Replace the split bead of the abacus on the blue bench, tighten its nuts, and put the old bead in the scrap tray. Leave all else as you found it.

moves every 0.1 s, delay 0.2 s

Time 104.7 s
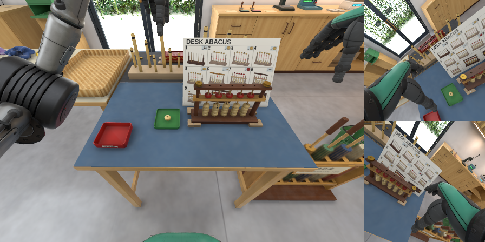C548 R583543334500600500501500600096t515488623i521606624m504606625r487607622l472604602e621507234 L486527358500600500499500400096t515512623i521394624m504394625r487393622l472396602e437539298

hold
B500496500
B501487499
B502474499
B503462498
B504453498
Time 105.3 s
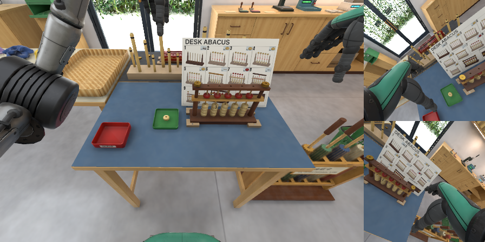C548 R583542334500600500501500600096t515488623i521606624m504606625r487607622l472604602e621507234 L486527358501600500499500400096t515512623i521394624m504394625r487393622l472396602e438539298

B505447498
R501500500 B504444498
L499500500 B504445497
B504450497
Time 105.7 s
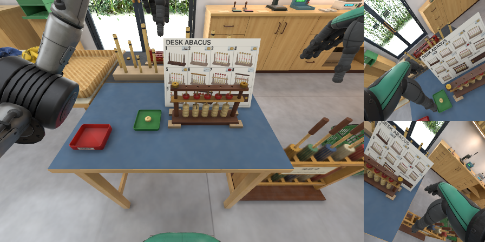C548 R583543334500600500501500600096t515488623i521606624m504606625r487607622l472604602e617507234 L486527358500600500499500400096t515512623i521394624m504394625r487393622l472396602e434539298

B504458498
B502468499
B501480499
L495499499
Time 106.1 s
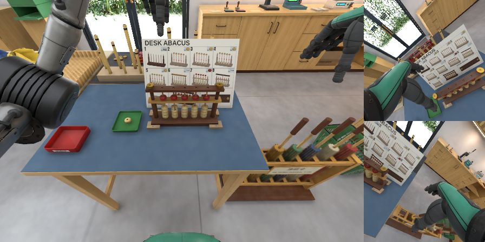C548 R583543334499600500501500600096t515488623i521606624m504606625r487607622l472604602e618507234 L486527358500600500499500400096t515512623i521394624m504394625r487393622l472396602e434539298

hold
hold
hold
hold
